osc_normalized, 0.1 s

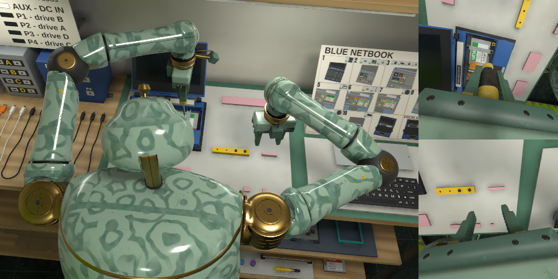R 419 -269 971, 6 2 -100, 17 -98 -1, 52. L 527 -8 1029, 1 0 -100, -100 2 0, 29. Base. Camera -246 -124 1842, 60 3 -80, 8 -100 3

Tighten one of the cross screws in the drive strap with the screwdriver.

[0.000, 0.000, 0.000, 0.000, 0.000, 0.000, 0.06, -0.021, -0.002, -0.017, 0.000, -0.001, -0.017, 0.99, 0.000, 0.000, 0.000]
